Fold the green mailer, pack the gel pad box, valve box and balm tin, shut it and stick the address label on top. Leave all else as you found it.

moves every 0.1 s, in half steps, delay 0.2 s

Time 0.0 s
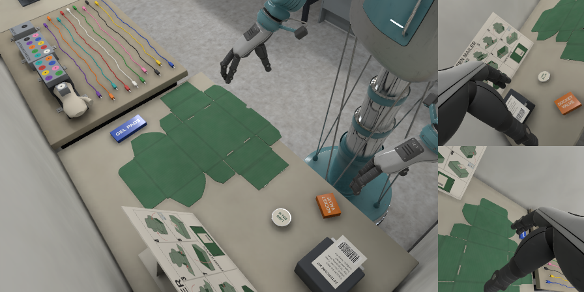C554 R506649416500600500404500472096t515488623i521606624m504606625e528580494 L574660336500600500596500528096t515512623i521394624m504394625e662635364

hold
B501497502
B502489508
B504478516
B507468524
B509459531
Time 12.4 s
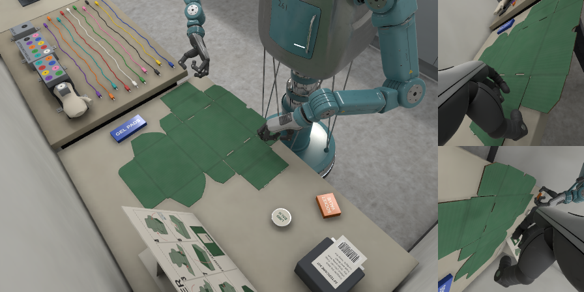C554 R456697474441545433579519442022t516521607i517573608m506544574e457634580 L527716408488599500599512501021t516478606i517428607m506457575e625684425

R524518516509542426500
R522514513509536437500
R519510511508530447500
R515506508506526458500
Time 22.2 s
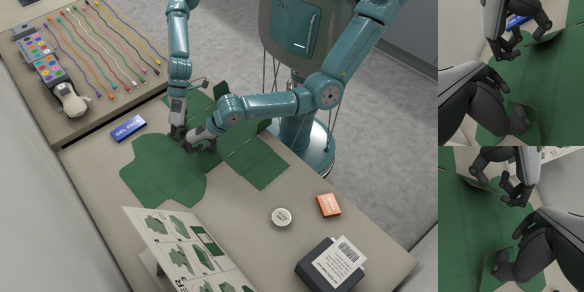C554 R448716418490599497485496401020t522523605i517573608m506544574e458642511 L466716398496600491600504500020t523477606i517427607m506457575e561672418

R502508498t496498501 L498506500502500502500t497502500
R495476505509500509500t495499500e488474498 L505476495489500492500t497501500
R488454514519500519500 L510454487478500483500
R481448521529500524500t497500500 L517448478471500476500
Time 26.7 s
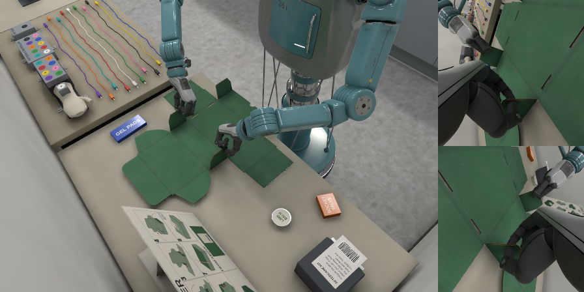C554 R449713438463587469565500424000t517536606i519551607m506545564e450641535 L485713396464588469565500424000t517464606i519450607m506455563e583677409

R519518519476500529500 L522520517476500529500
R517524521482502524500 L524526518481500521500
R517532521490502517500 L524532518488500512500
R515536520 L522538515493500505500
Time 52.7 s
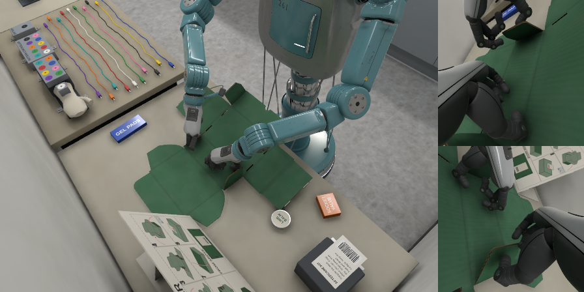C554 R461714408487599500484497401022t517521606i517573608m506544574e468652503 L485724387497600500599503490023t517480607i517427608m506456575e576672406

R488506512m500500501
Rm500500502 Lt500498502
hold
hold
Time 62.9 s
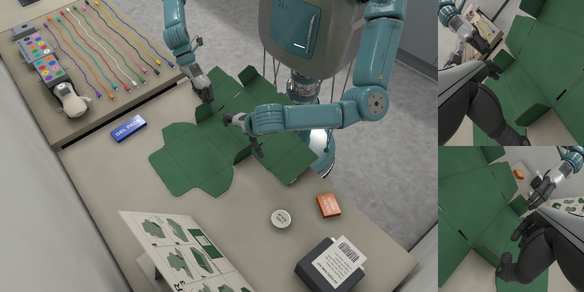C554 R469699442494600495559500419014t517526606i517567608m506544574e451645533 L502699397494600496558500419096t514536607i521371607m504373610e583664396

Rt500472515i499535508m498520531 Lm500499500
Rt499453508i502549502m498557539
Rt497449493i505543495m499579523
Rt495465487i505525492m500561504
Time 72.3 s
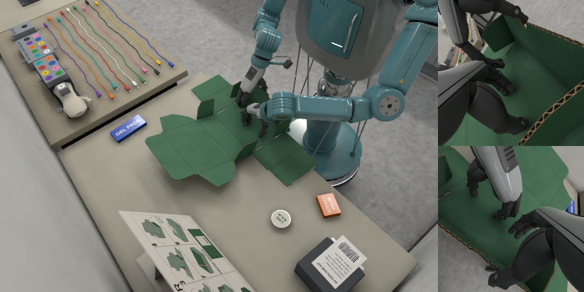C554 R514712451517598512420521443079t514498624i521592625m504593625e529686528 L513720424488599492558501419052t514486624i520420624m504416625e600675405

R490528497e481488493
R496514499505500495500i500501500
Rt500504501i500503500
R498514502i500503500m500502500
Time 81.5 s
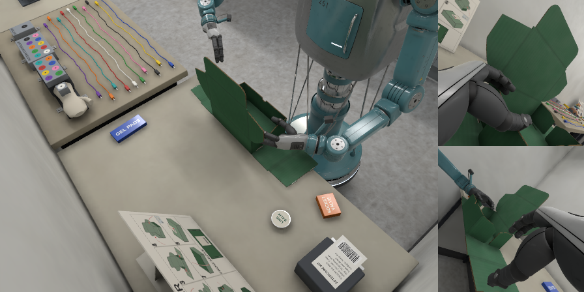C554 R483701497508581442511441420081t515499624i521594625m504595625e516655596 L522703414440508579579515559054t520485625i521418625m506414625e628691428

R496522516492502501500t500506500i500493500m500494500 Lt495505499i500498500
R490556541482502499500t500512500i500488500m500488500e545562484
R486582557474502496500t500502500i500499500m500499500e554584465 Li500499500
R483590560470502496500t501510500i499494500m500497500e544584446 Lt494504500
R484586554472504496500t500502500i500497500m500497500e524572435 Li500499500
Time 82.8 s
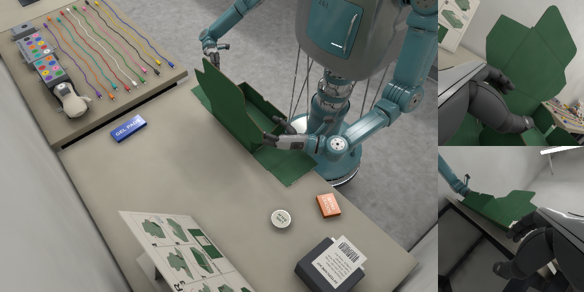C554 R478733510508557418506418443053t515513624i521580625m504583625e520680567 L522703414440508579579515559061t521490625i521414625m505413625e628691428

R510466475
R507444483502498500500e525490554
R504434484504496501500m500503501e516482557
R505432480506492501500m500504501e505478547
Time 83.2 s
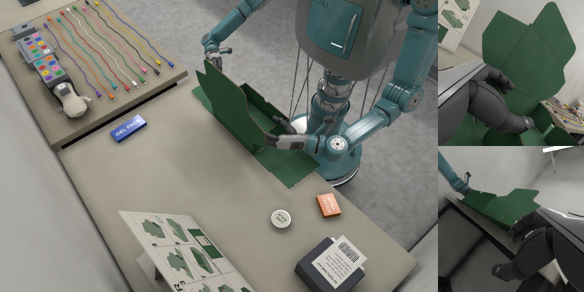C554 R480731503508558419506418443055t515512624i521582625m504580625e525681569 L522703414440508579579515559061t521490625i521414625m505412625e628691428

R504432474510488503500e493476537
R503434468513484508500e478472527
R501438462513480510500e466470513
R500442458513476510500
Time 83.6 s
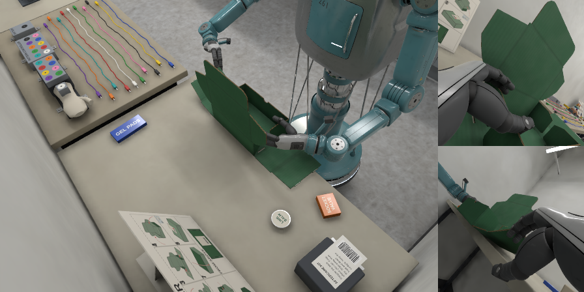C554 R481717499512561422510421440056t515511624i521582625m504582625e526677579 L522703414440508579579515559061t521490625i521414625m505412625e628691428

R499446453511474510500
R500452447509472509500
R502458442507472509500
R505464438505474509500
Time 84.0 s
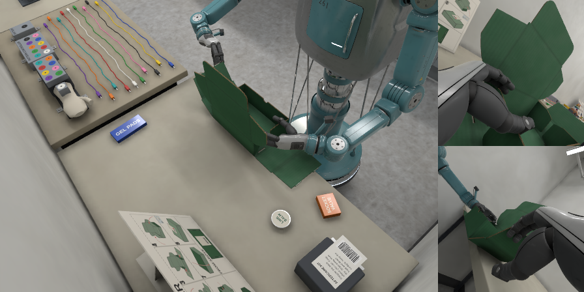C554 R482705491519569430526428436056t515511624i521582625m504583626e517671579 L522703414440508579579515559062t521491625i521414625m505412625e628691428

R509470437505476509500
R513474437503478508500
R517480436501484508500
R523488437499488506500
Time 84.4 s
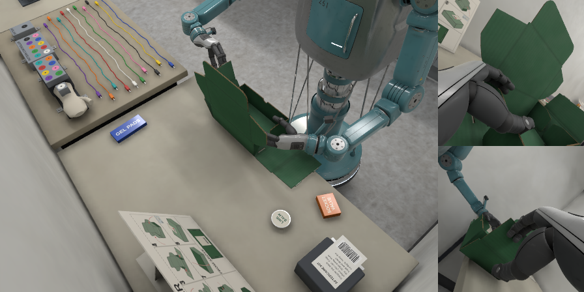C554 R484697479527573438543433440056t515511624i521582625m504583626e508669568 L522703414440508579579515559062t521491625i521414625m505412625e628691428

R529494438499494506500m501501499e491502464
R526498447501498506500
R514500472m500499500
hold
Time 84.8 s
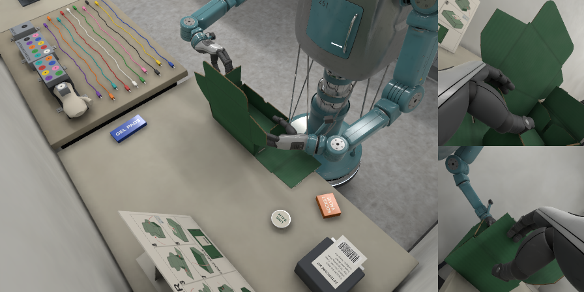C554 R489694465529575441552435444056t515511624i521582625m504583625e505670558 L522703414440508579579515559062t521490625i521414625m505412625e628691428

hold
hold
R505510482500498500500
R509518467500496500500
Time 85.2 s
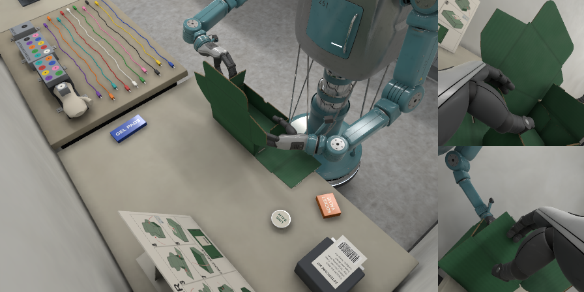C554 R491694462528576441553437444056t515511624i521581625m504583625e505670557 L522703414440508579579515559062t521490625i521414625m505412625e628691428

R514524462502496502500
R515526466504496503500
R514532472505498505500i500502501
R513536478509502507500
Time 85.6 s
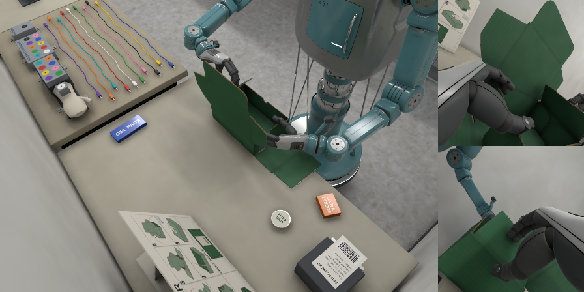C554 R493697456529576442555437445056t515511624i521581625m504583625e505671551 L522703414440508579579515559062t521490625i521414625m505412625e628691428

R512540484514504512500
R512542488520504515500
R507540493527506520500
R507534497529506522500i500499499
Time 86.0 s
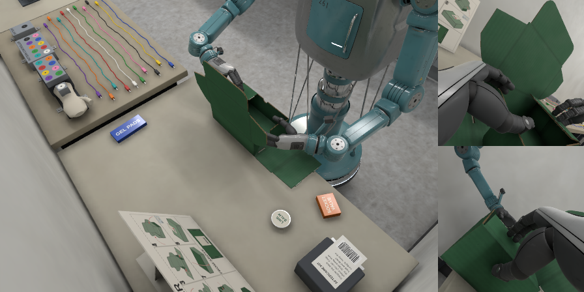C554 R496705452524582448558445440057t515511624i521584626m504583625e506672548 L522703414440508579579515559062t521490625i521414625m505412625e628691428

R502522498518504515500t500501500i500502499
Rt500500501i500498500
Rt500500501i500497500
Rt500499500i500496500
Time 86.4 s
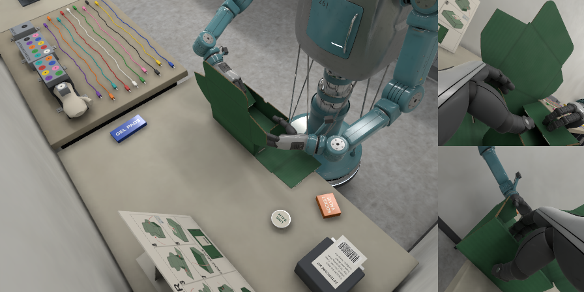C554 R496711452512591461562463431058t515512624i521585625m504583625e504670548 L522703414440508579579515559062t521490625i521414625m505412625e628691428

Rt500500499i500496500
R498504498504502503500t500502499i500499500
R497508493511502506500t500504500i500501500
R495510491519504511500t500505500
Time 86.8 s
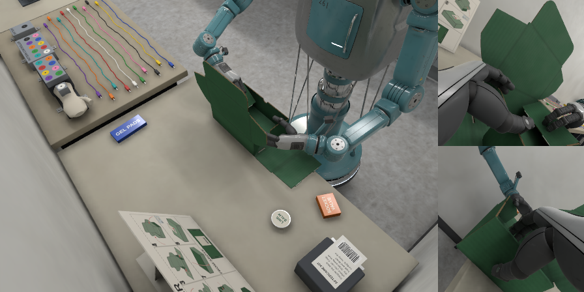C554 R496711452512591461562463431057t515511625i521584625m504583625e504670548 L522703414440508579579515559062t521490625i521414625m505412625e628691428

R497512492522504513500
R499510496524504516500t500499500i500499500
R498508498524504514500t500505499i500494500m500497499
R496508499524504514500i500495500e482478481
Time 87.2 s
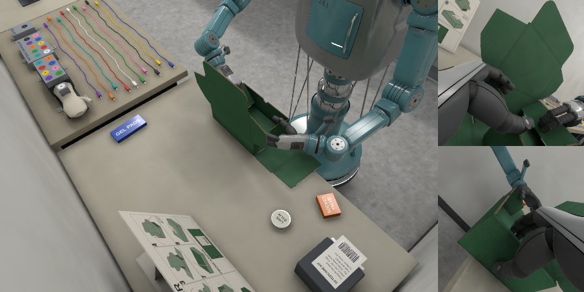C554 R496713451503596474562478425054t515515624i521586625m504583625e502668546 L522703414440508579579516559062t521490625i521414625m505412625e628691428

R496508499524504516500t500506500i500495500m500497500
R496508501526502516500t500504500i500496500m500497500
R496508501526502514500t500504500i500496500
R496506501524504514500t500503500i500496500m500497500
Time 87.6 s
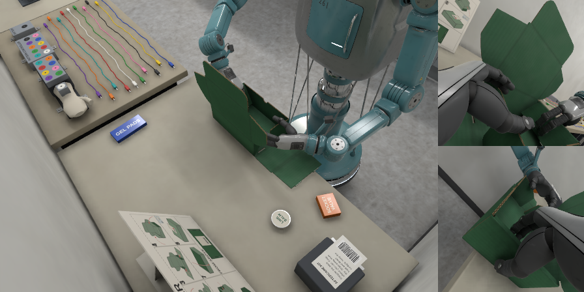C554 R495715452492599491562498421046t516520624i521581625m504580625e499664542 L522703414440508579579515559062t521490625i521414625m505412625e628691428

R498504502515502510500t500503500i500496500m500497500
Rt500503500i500496500m500497500
R498502500502500500500t500503500i500496500m500497500
Rt500503499i500496499m500497500
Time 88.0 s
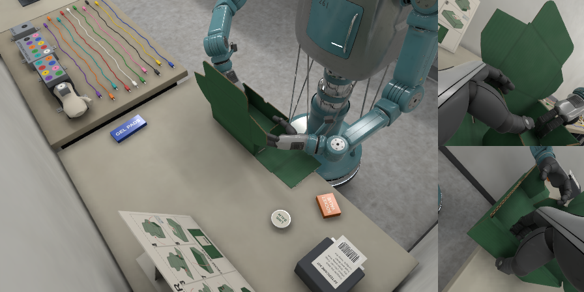C554 R494716453484599505560514421039t516524624i521578625m504578625e497662537 L522703414440508579579515559062t521490625i521414625m505412625e628691428

Rt500503499i500496499m500496500
Ri500496500 L500500500500500500500
hold
Rt500503500i500496500m500497500
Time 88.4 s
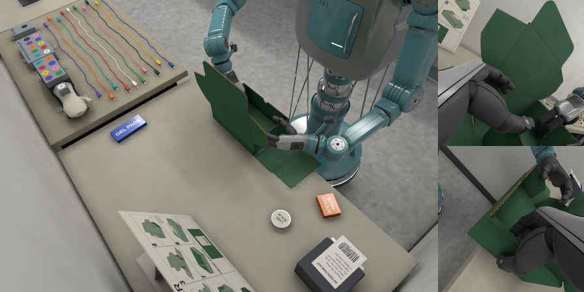C554 R494716453484598506560515421033t516527623i521575625m504575625e497662536 L522703414440508579579515559062t521490625i521414625m505412625e628691428

R500500500t500504500
Rt500506499i499495499m500497499
Rt500507498i499494499m500496499
Rt500508498i500494499m500496499
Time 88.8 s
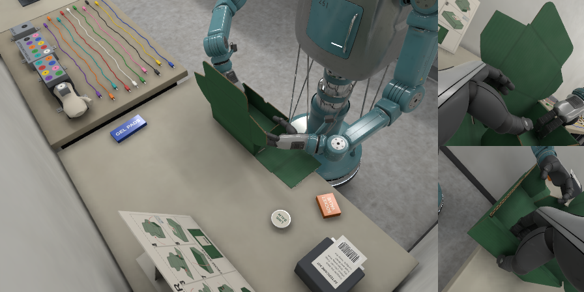C554 R494716453484598506560515421030t516528624i521573625m504573625e497662537 L522703414439508579579515559061t519491625i521414625m504413625e629691428

Rt500509498i500494499m500496500
R500500498502500500500t500510498i500494499 L498508502
R498502500507500505500t501512497i500494499m500496499 L500514502500502498500
R498504502511502508500t501513497i500493499m500496499 L500516502
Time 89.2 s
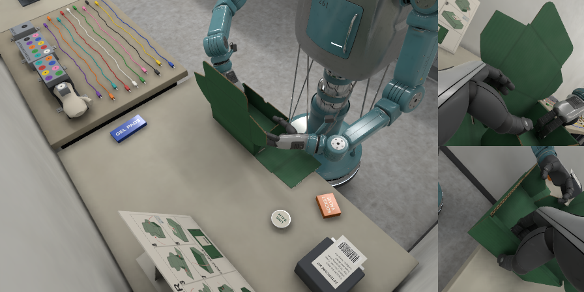C554 R494716453484598506560515421025t516530623i521570625m504570625e497662537 L522703414439508579579515559062t519491625i521414625m504413625e628691428

R495504503513502506500t501514496i500492499m500495499 L500516502
R493504505t501515495i499491498
R491502507501500496500t501516495i499490498m500493499
R491502509495500491500t501517494m500493498
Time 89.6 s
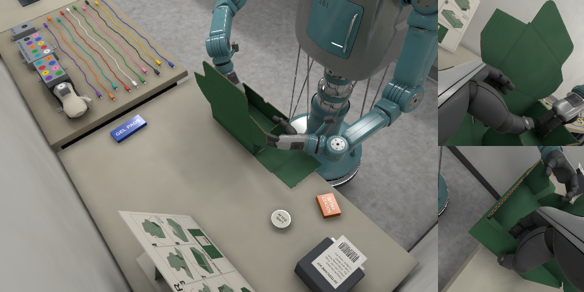C554 R493716453480597512559522422024t516531624i521569625m504570625e497660534 L522703414440508580580515559061t521490625i521414625m505413625e628691428

R491502509491500491500i500489497
R493500507487498490500
R495498507485498490500t501517494i500487496m500491497
R495498505485500490500t501518494i500485496m500490497
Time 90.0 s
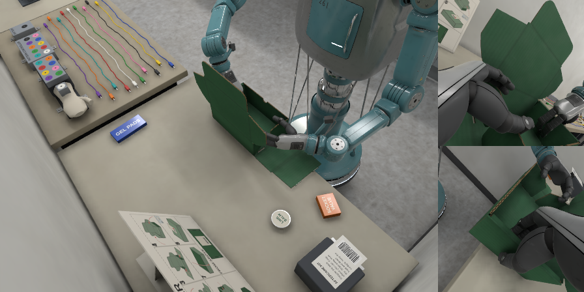C554 R493716454486599507560514421022t516533623i521570625m504570625e497661536 L522703414440509580580515558061t521490625i521414625m505413625e628691428

R495498503486500488500
R496498501486498488500t502518493i499485496m501490497
R496498501487498490500t502519493i499485496
R496498499491500493500t502520492m500492497
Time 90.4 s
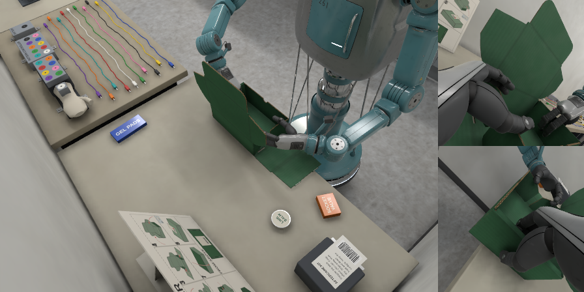C554 R492715455494600496561500421015t516536622i521566624m504566624e498663541 L522703414440509580580515558061t521490625i521414625m505413625e628691428

R498498498494500497500t502520492i499486496m500492498
Rt502521491i499486495m500492498
Rt502521491i500487495m500493498
R503500496t502521491
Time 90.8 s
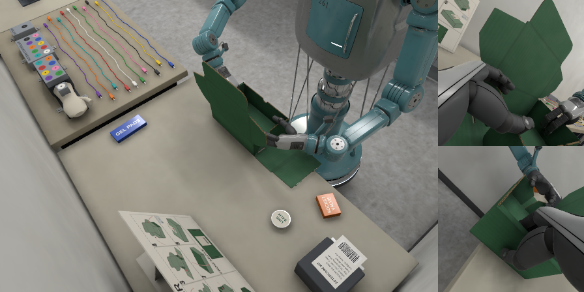C554 R492715455498600490562494422004t516541621i521560624m504560623e499664543 L522703414440509579580515558061t521490625i521414625m505413625e628691428

R502500498498500498500t502518492i500490496m500495498
R498502500493500493500t501514494i499492497
R496506499488498488500t501512495i499493498m500496499
R496512499484498488500t501511496i499494498m500497499
R498516500484498488500t501510497
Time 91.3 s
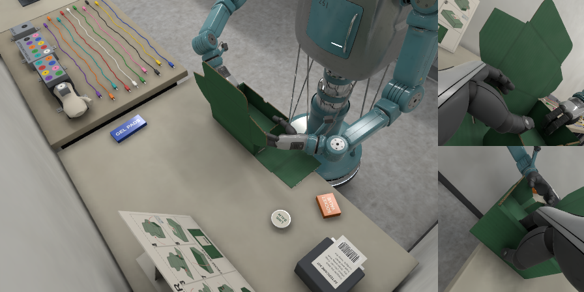C554 R492715455500599488562491422004t516541622i521560624m504560624e499664543 L522703414440509579580515558061t521490625i521414625m505413625e628691428

R500520502486498488500t500508497i500494498
R500526500488498488500
R500528500488500488500t500508497i500495498
R500528500489500490500
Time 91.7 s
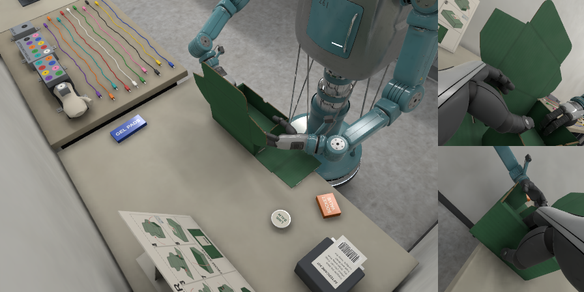C554 R491717455509597477561476425005t516541622i521560624m504561624e501667544 L522703414440509579580515559061t521490625i521414625m505412625e628691428

R500532502t501508498m501498499
R500536502498498498500
R500538502
R499536504m500499500
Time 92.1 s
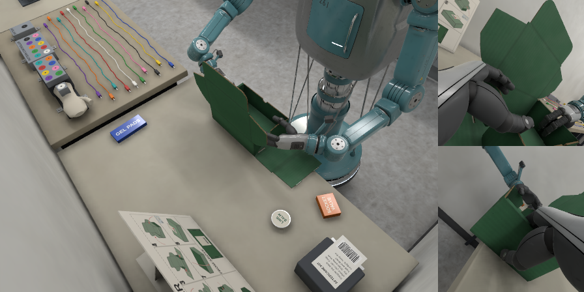C554 R491718454515594469560467427006t515539622i521560623m504560624e503669543 L522703414440509579580515559061t521489625i521414625m505413625e628691428

R499536504
R499536506
hold
hold
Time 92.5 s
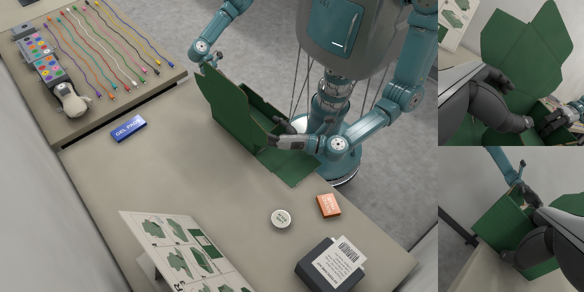C554 R491719454515594469560467427008t515537623i521560623m505559624e503669543 L522703414440509579580515559060t521489625i521414625m505413625e628691428

R499534506
hold
hold
R499532504506500503500 L498512502m499501500
R500530502513500508500 L498506502t494504500
